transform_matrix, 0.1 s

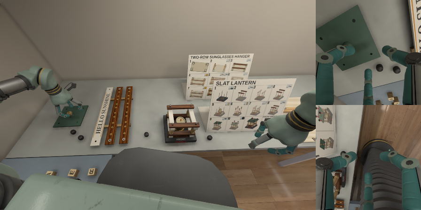R 319 -350 1000, -1 0 -100, -99 13 1, 53, tips 0 -35 147, 30 17 147, -30 17 147. L 434 560 887, -1 -1 -100, 29 -96 1, 62, tips 0 39 147, 33 -20 146, -33 -20 146. Base. Head 8 50. Camera 100 12 1429, 63 9 -77, 14 -99 0
right matrix: -0.125 -0.992 -0.007 0.319 -0.992 0.125 -0.002 -0.350 0.003 0.007 -1.000 1.000; gripper: 0.053; thumb: 0.000 -0.035 0.147; index: 0.030 0.017 0.147; middle: -0.030 0.017 0.147
left matrix: 0.956 0.293 -0.006 0.434 0.293 -0.956 -0.009 0.560 -0.009 0.007 -1.000 0.887; gripper: 0.062; thumb: 0.000 0.039 0.147; index: 0.033 -0.020 0.146; middle: -0.033 -0.020 0.146
base: 0.000 0.000 0.000
head: 0.142 0.880

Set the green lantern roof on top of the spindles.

right thumb: 0.000 -0.035 0.146; index: 0.030 0.018 0.147; middle: -0.030 0.018 0.147
left matrix: 0.902 0.431 0.001 0.437 0.431 -0.902 0.000 0.615 0.001 0.000 -1.000 0.876; index: 0.034 -0.020 0.147
